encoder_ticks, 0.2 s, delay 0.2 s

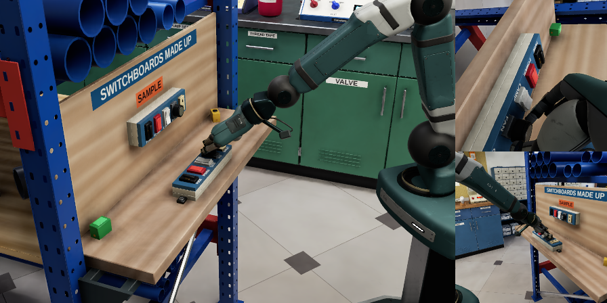R joints 23 5 127 -5 -62, 537 -229 920, 23 -68 -70, 93 37 -5, 17, tips 15 25 124, 15 68 126, 7 45 63. Torso joints 470. Base. Camera 910 936 1551, -30 -83 -47, -94 34 -1
2312,2103,3488,1986,1344,17,15,25,124,15,68,126,7,45,63,470,0,0,2048

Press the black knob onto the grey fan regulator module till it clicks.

2313,2104,3488,1986,1343,25,15,19,124,15,75,126,7,44,71,470,0,0,2048
